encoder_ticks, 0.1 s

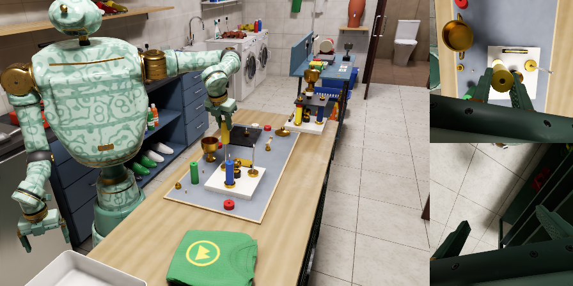R joints 6 2 -3 100 48 -127 49, 374 -235 806, 0 0 -100, 0 100 0, 110. L joints 83 89 -80 127 135 -135 34, 287 449 1092, -17 24 -96, 81 59 0, 29. Torso joints 414. Base. Camera 1295 78 1581, -84 27 -46, 32 95 -3
2119,2072,2012,3181,2590,598,2605,110,2991,3062,1142,3493,3582,517,2429,29,414,0,0,2048

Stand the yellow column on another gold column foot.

2119,2072,2012,3181,2590,598,2605,110,2960,3060,1123,3490,3508,584,2388,18,414,0,0,2048
